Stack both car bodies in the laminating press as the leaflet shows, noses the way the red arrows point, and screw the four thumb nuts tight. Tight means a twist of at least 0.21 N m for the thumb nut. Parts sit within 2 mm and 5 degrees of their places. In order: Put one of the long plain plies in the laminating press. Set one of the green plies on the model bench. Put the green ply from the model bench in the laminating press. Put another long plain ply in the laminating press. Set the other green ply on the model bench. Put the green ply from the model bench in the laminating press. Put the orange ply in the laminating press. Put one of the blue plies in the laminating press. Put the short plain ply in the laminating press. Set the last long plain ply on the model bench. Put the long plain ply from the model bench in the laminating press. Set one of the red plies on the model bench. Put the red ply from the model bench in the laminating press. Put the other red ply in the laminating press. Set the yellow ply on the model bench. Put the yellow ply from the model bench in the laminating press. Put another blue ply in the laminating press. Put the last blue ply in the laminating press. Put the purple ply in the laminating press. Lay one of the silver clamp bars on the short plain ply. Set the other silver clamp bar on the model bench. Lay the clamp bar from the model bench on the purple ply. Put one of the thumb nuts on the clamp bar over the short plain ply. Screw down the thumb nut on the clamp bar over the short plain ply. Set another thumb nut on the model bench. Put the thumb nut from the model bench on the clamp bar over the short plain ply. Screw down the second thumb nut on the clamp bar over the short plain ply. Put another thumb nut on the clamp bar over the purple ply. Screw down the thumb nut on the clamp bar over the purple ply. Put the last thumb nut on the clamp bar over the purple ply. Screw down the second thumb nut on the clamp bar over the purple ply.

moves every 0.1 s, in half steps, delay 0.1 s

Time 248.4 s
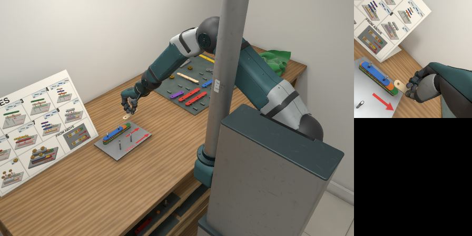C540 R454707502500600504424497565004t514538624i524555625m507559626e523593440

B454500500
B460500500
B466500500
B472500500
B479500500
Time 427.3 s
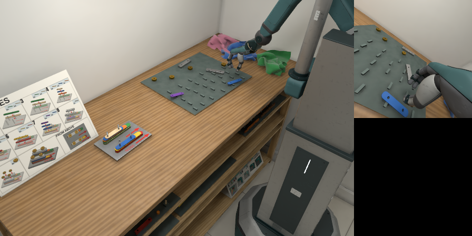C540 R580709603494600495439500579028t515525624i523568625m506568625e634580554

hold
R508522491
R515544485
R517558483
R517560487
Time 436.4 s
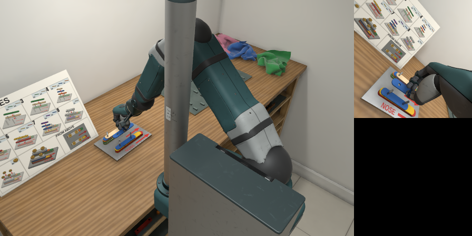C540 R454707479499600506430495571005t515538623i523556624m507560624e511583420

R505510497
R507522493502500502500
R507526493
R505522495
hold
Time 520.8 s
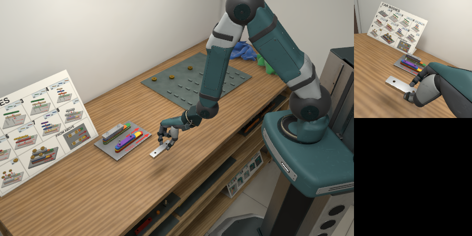C540 R495709459477594474426500567008t516530624i516563625m506545563e546574451

hold
hold
R499500498
R499510498
R499528498
R500548500
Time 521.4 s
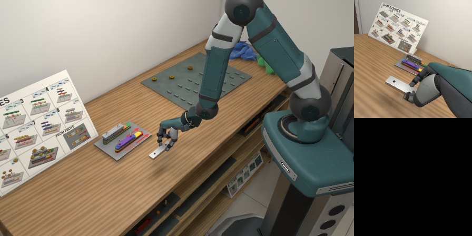C540 R495711458477594474426500567008t516530624i516563625m506545563e544577451

R500562500
R502560499
R502546499
R502534499
R500528500
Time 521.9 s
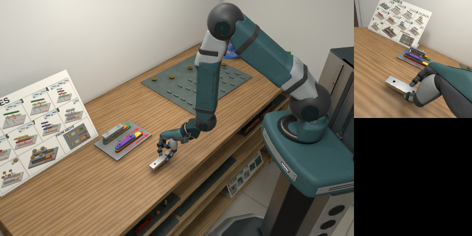C540 R495725458477594474425501567008t516530624i516563625m506545563e534589454

R500520500
hold
hold
hold
hold
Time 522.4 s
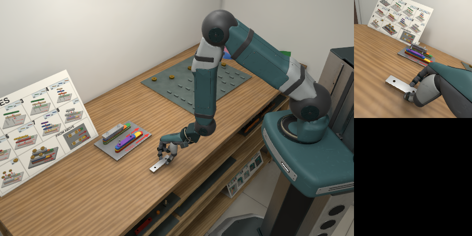C540 R495728458477594474426500567008t516530624i516563625m506545563e532592454

R500500500t503522492i504477491
Rt501508498i501492498
Rt500499500i499501500
Rt500497500i496503500
Rt501495500i499505500
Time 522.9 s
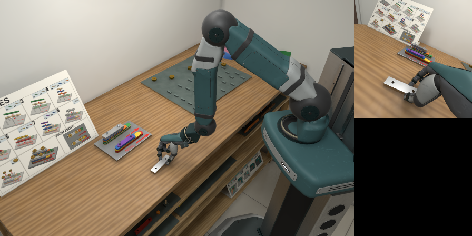C540 R495728458477594474426500567011t515529624i517565626m506545563e532592455

Rt500491500i498508499m500499505
Rt500493500m500500506
Rt499497500i499503500m500500506
Rm500500506
Rm500499505
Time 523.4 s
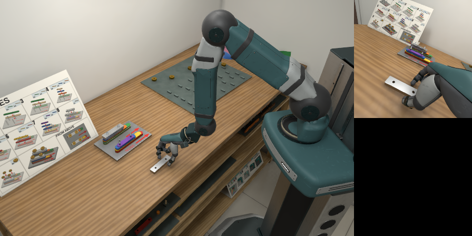C540 R495728458477594474426500567023t515521624i515573625m506544570e533592455

R500498500
R500484500
R500466500
R500450500
R500444500
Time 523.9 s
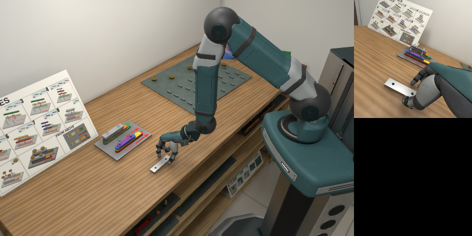C540 R495725458477594474426500567022t515521624i515572626m506543574e535588454

R500448500
R500456500
R500474500
R500492500500498500500
hold
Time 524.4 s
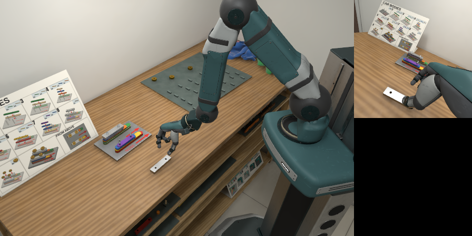C540 R495713458477594474426500567022t515521624i515572626m506543574e543577451

hold
R499500498500500500500
Rt500497501i500505501m500500505
R500500500t500487502i501516502m499505523
Rt500475500i504522500m497527543
Rt500473498i508525498m498555543
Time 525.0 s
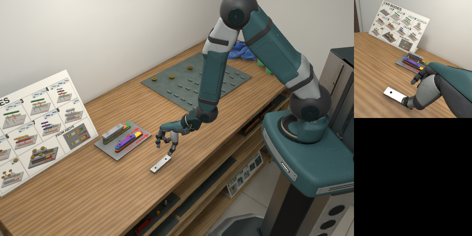C540 R495713458477594474425500566036t515513626i516584627m506545590e543577451

Rt500479497m499551525
Ri505510498m503536507
Rm503516500
hold
R502498504t500505502i500493501m501493500
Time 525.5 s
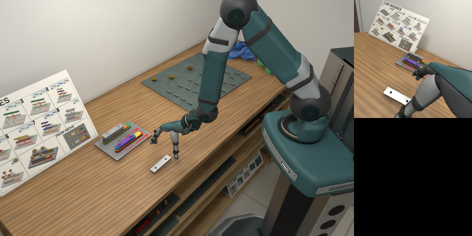C540 R495713458477594474425500566096t515488623i524605624m506605625e543577451

R514498520502504499500t500512501i500486501m500488500
R527498540504508498500i500487500m500488500
R543496564505512497500t500511501i500489500m500488500
R553496581506516495500t500506499i500488500m500488500
R560496591508518494500t500506499i500488500m500488500
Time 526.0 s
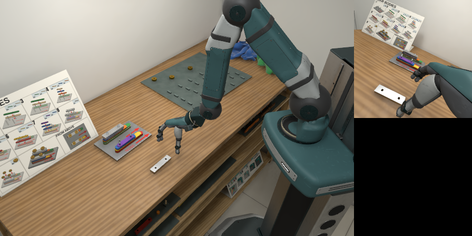C540 R500712466477595478429499570074t515501626i524590625m507591625e546576456

R564496596507520492500t500508499i500489500m500488500
R565494598507520492500t500510500i500490500m500489500
R566494600507520492500t500510500i500495500m500495500
R567496601507520492500t500511500i500496500m500496500
R567496601507520490500t500499500m500499500
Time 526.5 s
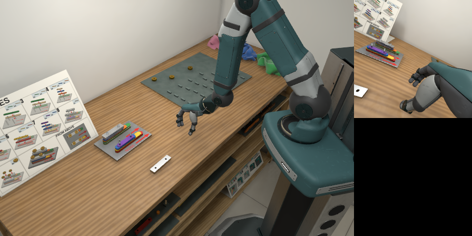C540 R518711492480597488443498582044t515514625i524573626m506573625e558573470

R567494601507520490500t501506499i499494499m500494499
R567494601507520490500t500504500i500499500m500499500
R566496600505518491500t500505500i500501500
R562496592505516491500t500507499i500499500m500498499
R552496580503512492500t500502500i500501500m500501500
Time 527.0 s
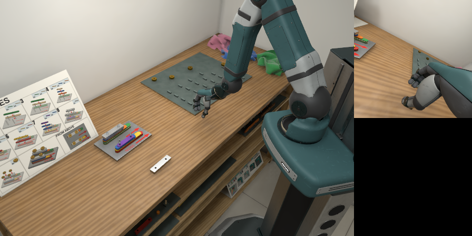C540 R533710514485599494457499590035t515521624i524570625m506570625e568573478

R541496560504510494500
R525498535
hold
hold
R503500501
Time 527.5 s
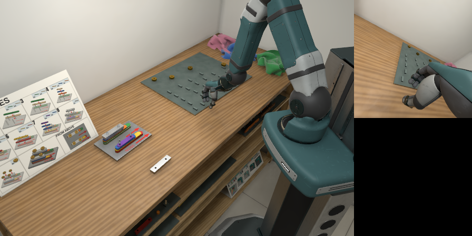C540 R542709527489599497463499593033t515523624i524571625m506571625e573573482

R503500501
hold
hold
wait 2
B500500502
B500500512
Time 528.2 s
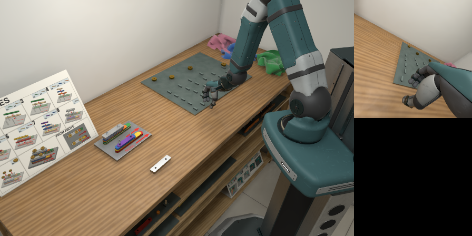C540 R542709527489599497463498593033t515523624i524571625m506571625e574573482

B500500526
R499500498 B500500540
B500500552
R499500498 B500500562
B500500570
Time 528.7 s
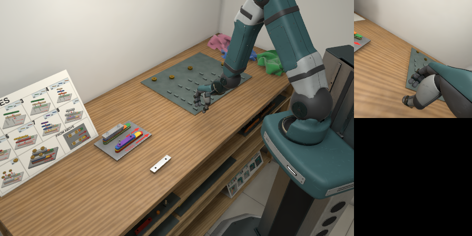C540 R531709516489599496451498587033t515523624i524571625m506571625e569573478

B500500575
B500500578
B500500578
B500500574
B500500568
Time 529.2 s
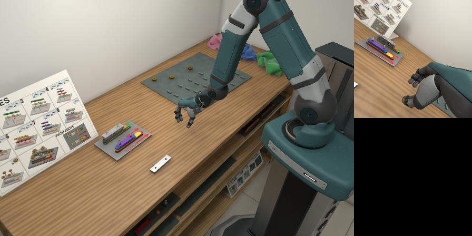C540 R513709490491599493429498571033t515523624i524571625m506571625e560573463

B500500560
B500500551
B500500539
B500500526
R500500500
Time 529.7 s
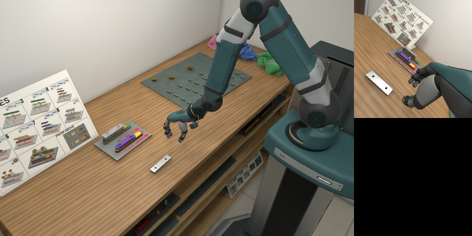C540 R505709470492599492417498556033t515523624i524571625m506571625e556573451

R500500502 B507500502
B520500499
B535500500
B547500500
B556500500
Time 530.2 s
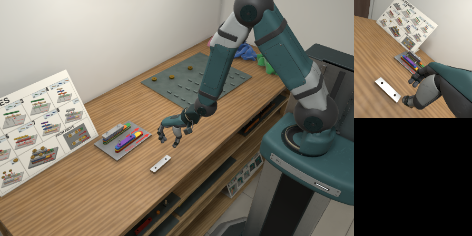C540 R496709459492599492417498555033t515523624i524571625m506571625e547573440

B560500499
B560500500
B554500500
B545500500
B531500500
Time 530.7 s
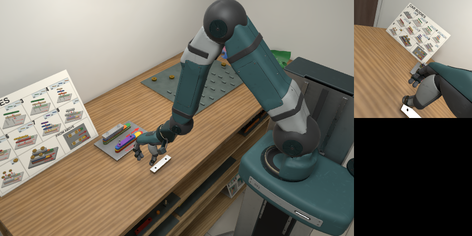C540 R478709439493599492417498555033t515523624i524571625m506571625e530573422

B516500500
hold
hold
hold
hold
